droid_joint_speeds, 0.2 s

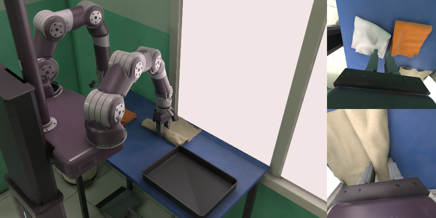R joints -19 60 34 59 0 27 -72, 485 -44 15, 0 0 -100, -100 -1 0, 37. L joints -4 25 51 102 -1 2 -84, 337 168 88, 1 0 -100, 100 1 1, 22. Torso joints 809. Base. Camera -444 -913 1041, 60 56 -58, 69 -72 1

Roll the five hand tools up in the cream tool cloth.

[-0.01, -0.09, 0.02, 0.07, 0.00, -0.01, 0.01, 0.63, 0.00, 0.00, 0.00, 0.00, 0.00, 0.00, 0.00, 0.76, 0.000, 0.000, 0.000, 0.00]
